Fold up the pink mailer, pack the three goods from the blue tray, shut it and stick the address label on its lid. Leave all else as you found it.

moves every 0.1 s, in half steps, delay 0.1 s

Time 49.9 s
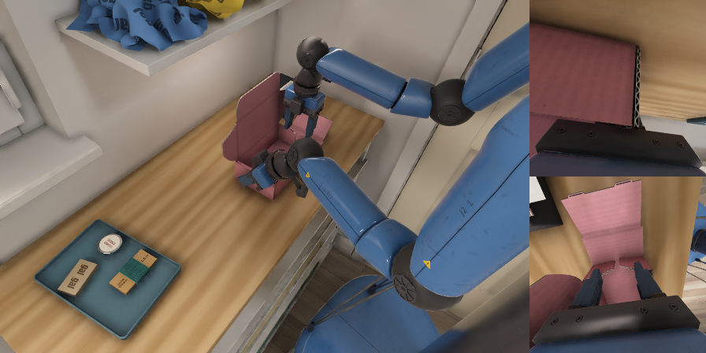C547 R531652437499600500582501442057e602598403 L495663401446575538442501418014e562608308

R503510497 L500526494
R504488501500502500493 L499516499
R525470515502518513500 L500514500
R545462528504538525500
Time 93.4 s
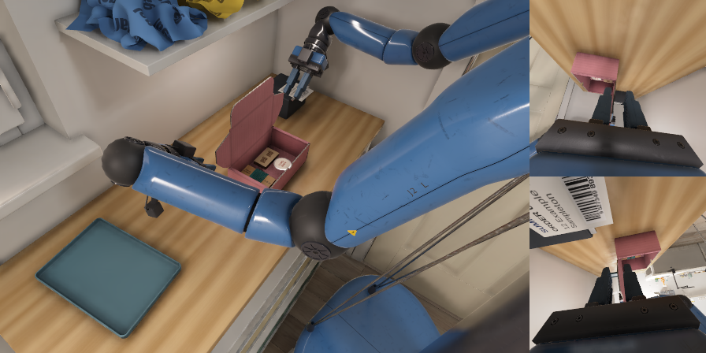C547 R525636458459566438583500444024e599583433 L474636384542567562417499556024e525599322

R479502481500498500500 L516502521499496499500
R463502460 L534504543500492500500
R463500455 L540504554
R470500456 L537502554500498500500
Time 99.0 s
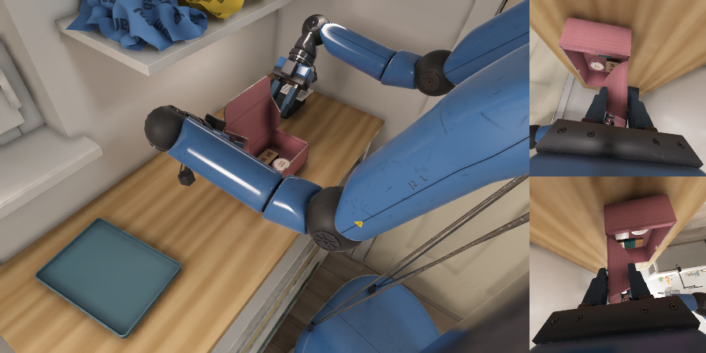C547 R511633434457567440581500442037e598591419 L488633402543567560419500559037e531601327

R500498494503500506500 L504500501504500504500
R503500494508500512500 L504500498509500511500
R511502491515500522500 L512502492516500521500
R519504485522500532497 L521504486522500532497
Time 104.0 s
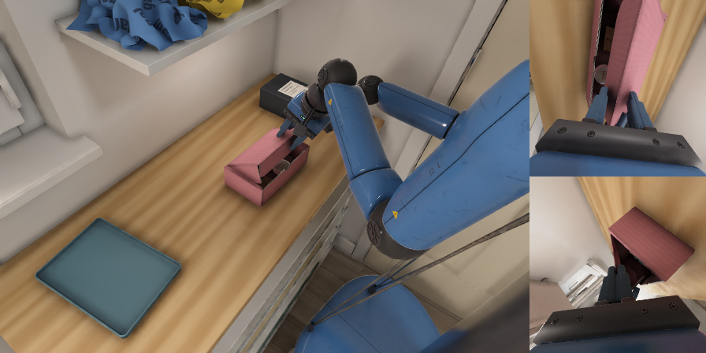C547 R522641426412538472546582467004e633608390 L521642416468592523425461553036e557606327

R504508496503500508500 L499510499507500510500
R508514494512500517500 L501518499515500519500
R510516493512500519500 L503520497518502522500
R508516494511500518500 L504518496515502516504
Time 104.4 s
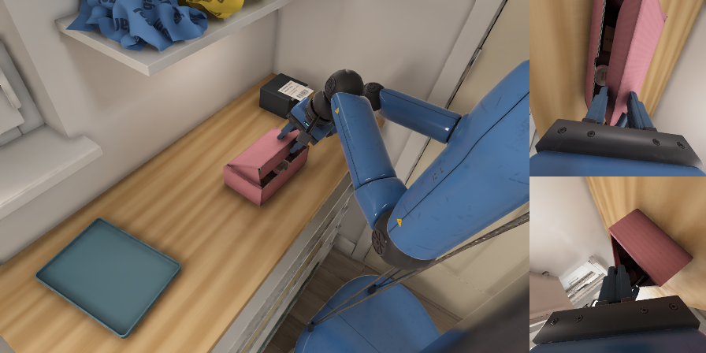C547 R523643426409532475539588473004e634608389 L521644415460587529429451551036e559607322

R506512497507498510500 L511508491497504494500
R504506498501498501512 L518496487481506477500
R500502500 L512494492485504481500
L504498498494502492500
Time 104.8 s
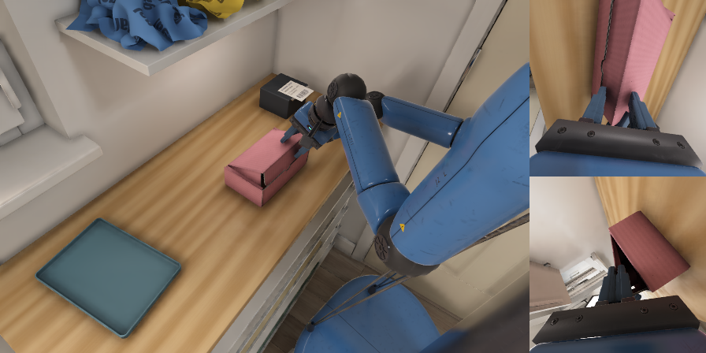C547 R524644425407527475533592477004e636608387 L524645413467591525428458555040e559607321

R500502500 L501500499
hold
hold
R503498506
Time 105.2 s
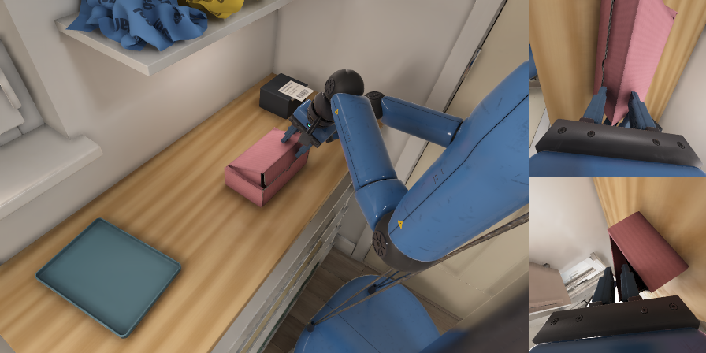C547 R524645425407528475533591477017e636608388 L524644413467591525428459556040e559607322

R522494532499504501500
R541488559496508502507
R538470574483510503500 L503504497495500493500
R524448571468514506500 L503506497490500488500
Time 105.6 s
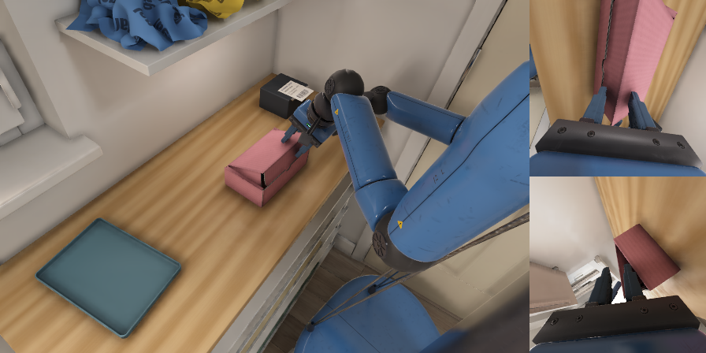C547 R531641436406525478531590470024e635608389 L525645413469592524427461556040e559607322

R506440552452520508500 L503512497487500482500
R493442531440526509500 L506518497485500478500
R491448524434528513500 L504520496481500477500
R494452527434526512500 L503520497481500477500
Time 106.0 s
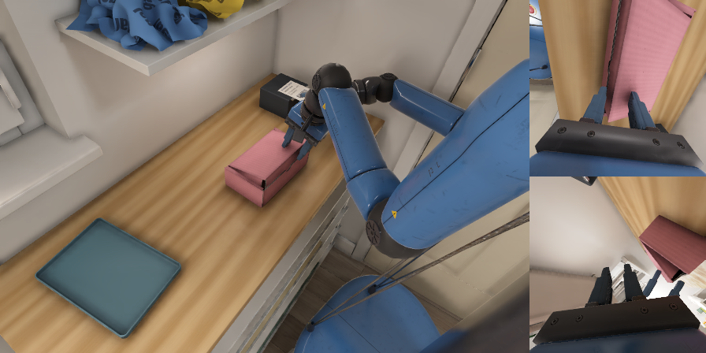C547 R531629445401510489515570430024e636608389 L526648412484598512423480560040e556606329

R497456535434526513500 L501518499482500478500
R500464538435526511500 L501516499485500481500
R503470541435526511500 L500512500491500486500
R506478541434528513500 L500510500494500492500
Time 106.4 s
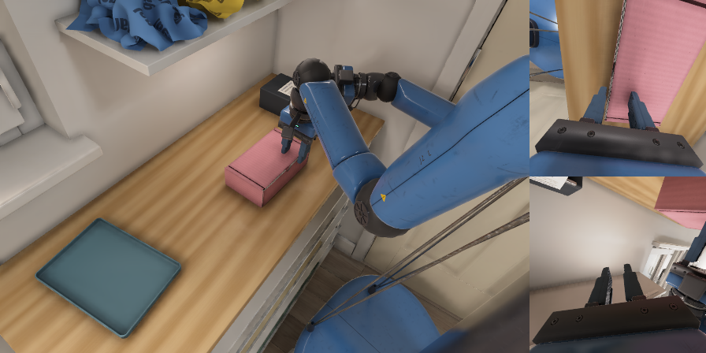C547 R531620454400500506494528404024e637608387 L526651412498600502421498561040e553604336

R510484542435528514500
R513492545435528511500 L501506499499500499500
R515502546435526511500
R516508542434526513500
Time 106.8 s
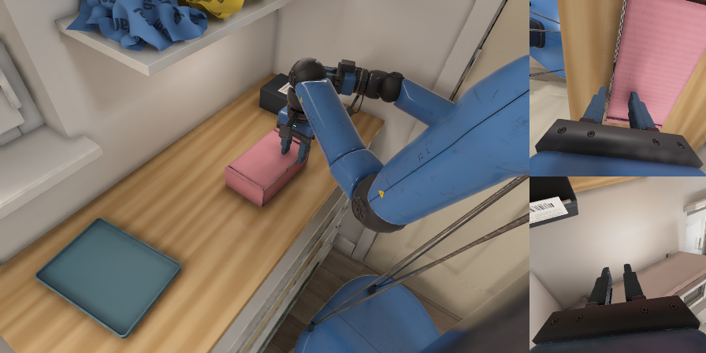C547 R533618463404499527474477406024e639608385 L526651412500600500421499561040e552603337

R519516539434528513500
R520522535435528511500
R521526527438526511500
R521530522441524511500
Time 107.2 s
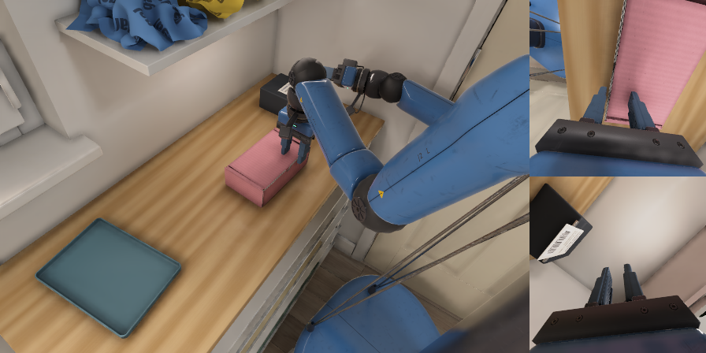C547 R538623471411509545461434436024e640608383 L526651412499600501421499561040e552603337

R520534516444522511500
R520536513444522511500
R520538508444522511500
R520540502444524511500
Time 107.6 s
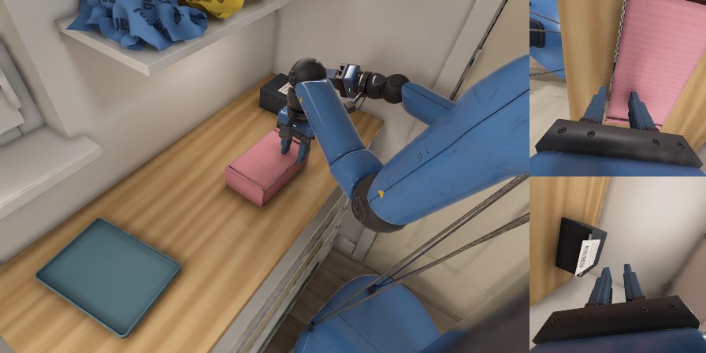C547 R542630473417521552459414470024e641608382 L526651412499600501421499561040e552603337

R520544499442524509500
R518542495445522509500
R517538494452520508500
R510522495470512505500
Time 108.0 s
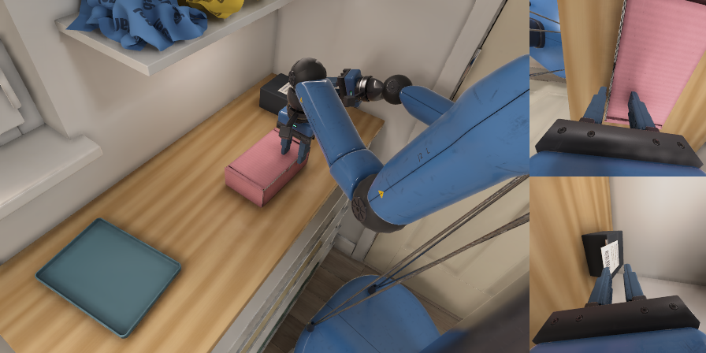C547 R547640472425539553465408519024e642608381 L526651412499600501421499561040e552603337

R503508500
hold
hold
R493510502507500510500 L491480495500500500460
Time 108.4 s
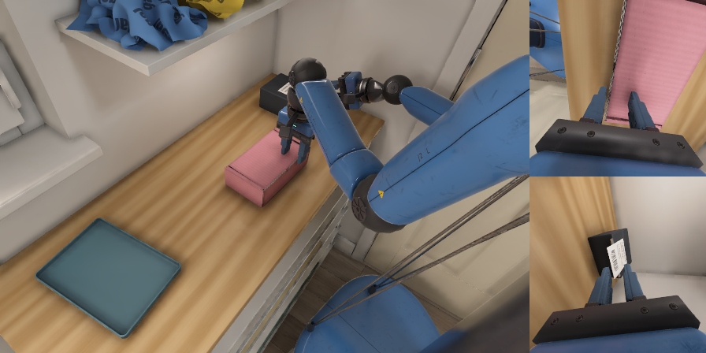C547 R547641472425541552467409524024e642608381 L526651412499600501421499561040e552603337

R487520505513498518500 L484454491501500501500
R490520505512500517500 L471454487506500505500
R496514504509502514500 L457472479506500508500
R497512503508500512500 L448484474506500511500
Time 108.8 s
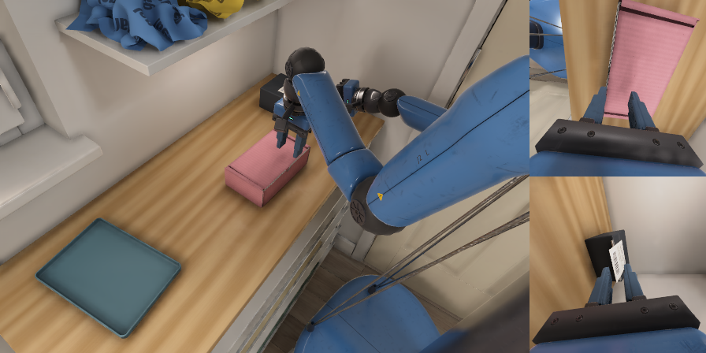C547 R545644473421528555477404516024e641608382 L521644409497600503421496561037e551604336

R494512503507500510500 L448486474506500511500
R492512506507500510500 L442486471509500511500
R485512513507500510500 L418480462513500515500
R478512518507500510500 L403476454515502519500
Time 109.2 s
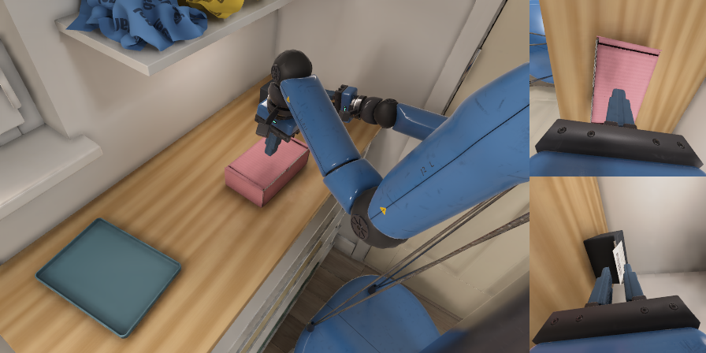C547 R543648475419518556486402510024e638608385 L505640401487599511422483560000e551605328

R471506520505500507500 L435484470509502514500
R472500518501502501476 L478496488
R483498512
R496500504500500500500
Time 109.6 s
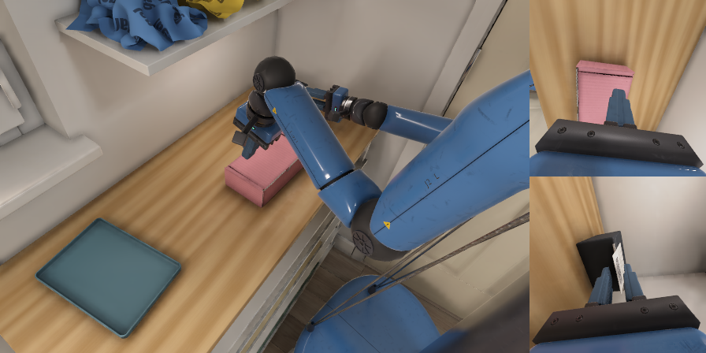C547 R538648478419514557488401508024e634608390 L496638397481597515424476560000e550606326

hold
hold
hold
hold
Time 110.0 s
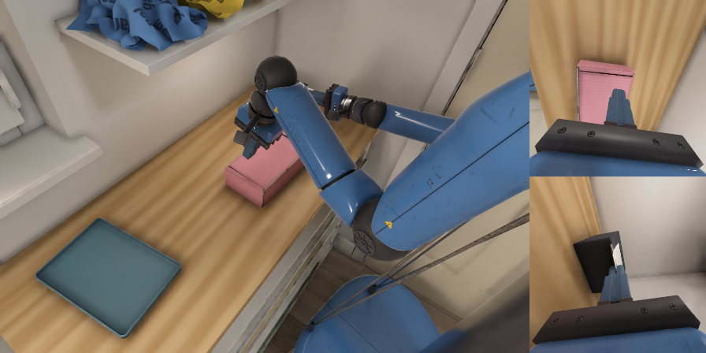C547 R538648479419513557489401508000e633608391 L497638397481597515424476560000e551606326

hold
hold
hold
hold
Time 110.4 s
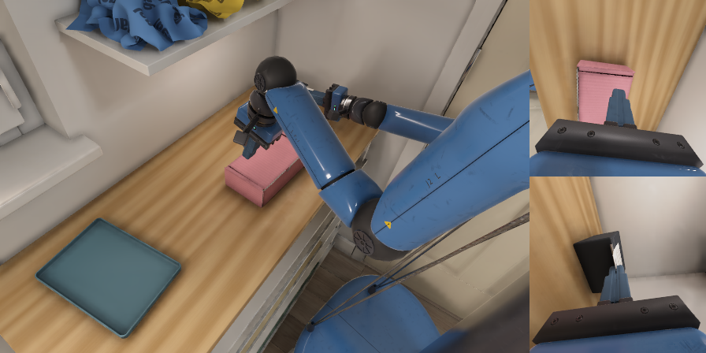C547 R538648479419513557489401508000e634608391 L497638397481597515424476560000e550606326

R508496494
R518482487
R530466479 L500498500
R530450473500498500500
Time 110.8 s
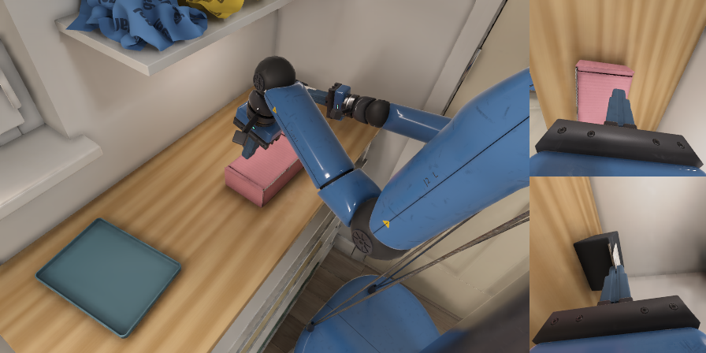C547 R541644476419514557488401508000e638608386 L496638398481597515424476560000e550606326

R507444460501488499500
R478446447501474499500
R442464439500460494500
R417484434500452492500
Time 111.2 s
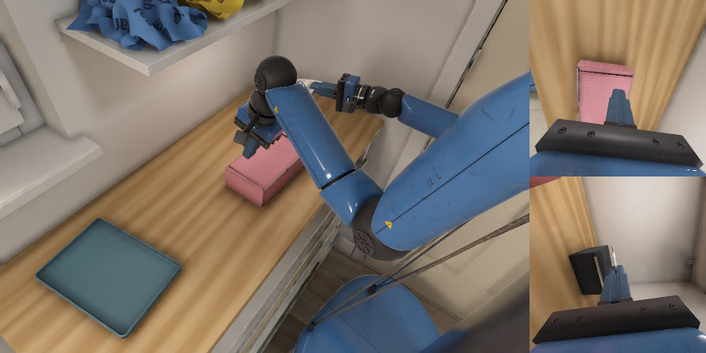C547 R537633465410516541485401505000e641608382 L497638397481597515424476560000e550606326

R415492430501448493500
R423496424501446493500
R435496423501446493500
R446498423502446491500
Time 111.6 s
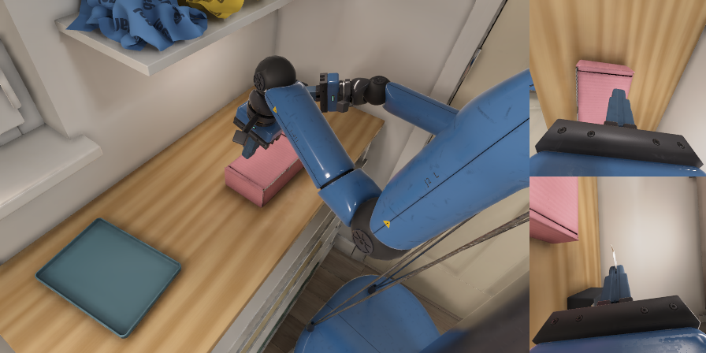C547 R520632449402521504478402497000e633608391 L496638398481597515424476560000e550606326

R456500421502444491500
R464504424501444493500
R476506429501446493500
R486508433501446493500
